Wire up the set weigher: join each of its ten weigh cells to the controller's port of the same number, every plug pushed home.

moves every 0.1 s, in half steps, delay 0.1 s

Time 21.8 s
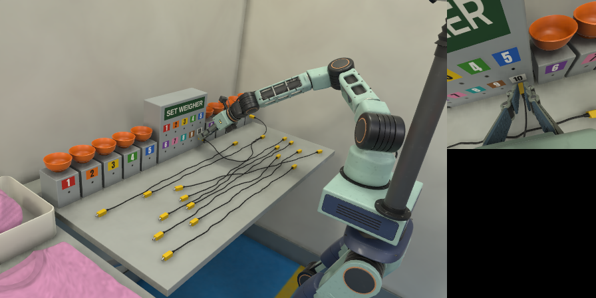C525 R496658616443571541559500581013e614570582

hold
hold
hold
hold
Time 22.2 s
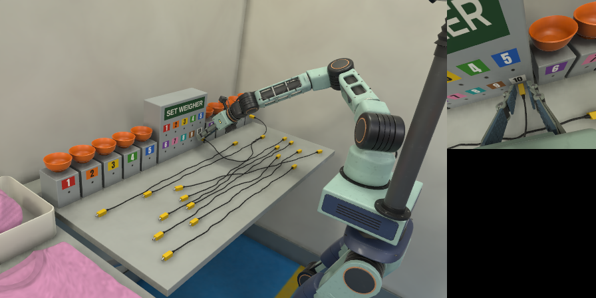C525 R496658617443571541559500581028e614571582

hold
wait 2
R507486496
R517472494
R528464495500512500500
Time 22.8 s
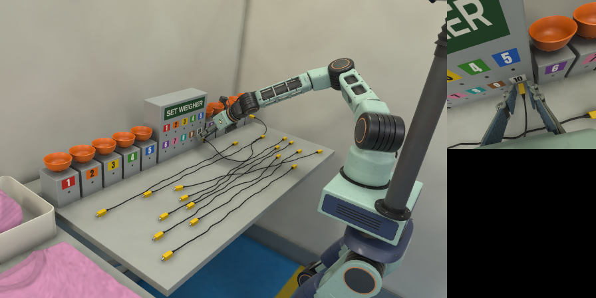C525 R496657616443571541559500581028e615570582

R534464497500524500500
R535472501500532500500
R535482509500534498500
R532490512500536498500
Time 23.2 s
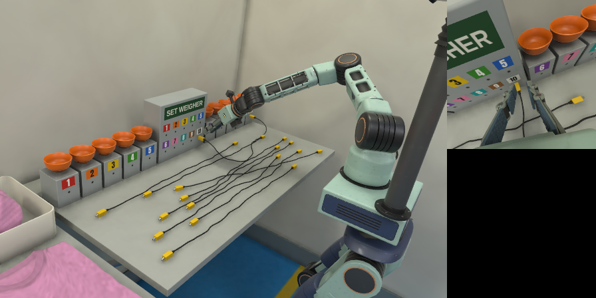C525 R503650616449571549570501571028e619565581

R530494513500538500500
R528498513500536500500e478508502
R529500515500536498500
R527502516501536498500
